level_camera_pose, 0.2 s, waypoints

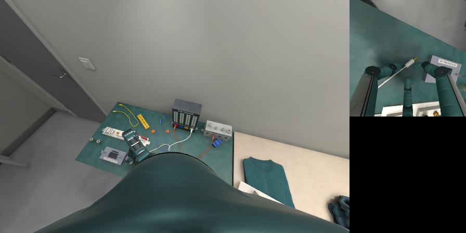R -293 864 203, -36 91 -22, -84 -21 49, 35, tips 0 -25 152, 22 13 152, -22 13 152. Base. Camera 1713, 0 83 55, 100 0 0
R427716301464591478416479549035t500500500i500500500m500500500 B500500500

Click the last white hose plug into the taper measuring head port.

R424718299479597486413487547035
